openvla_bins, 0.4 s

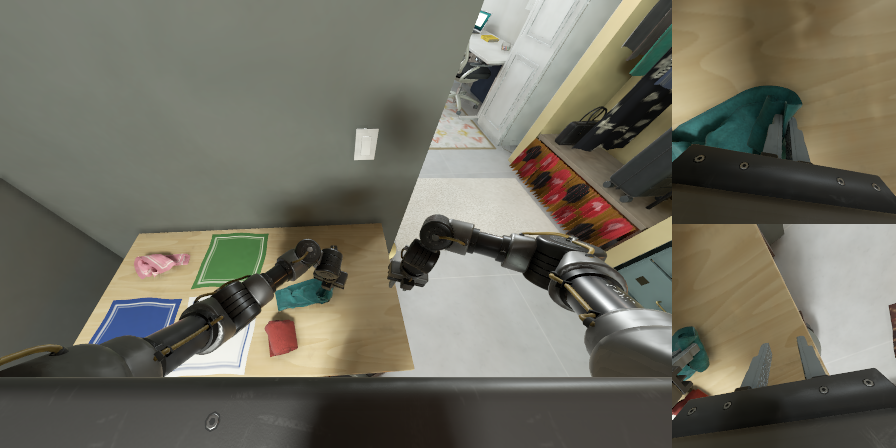R 211 209 761, -7 60 80, 98 21 -7, 36. L -17 228 851, 2 52 85, 93 30 -20, 7. Base. Head 0 52. Camera 1632, 0 -61 -79

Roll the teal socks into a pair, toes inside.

128 128 128 128 128 128 84 115 121 116 116 136 90 10 128 128 128 128 128
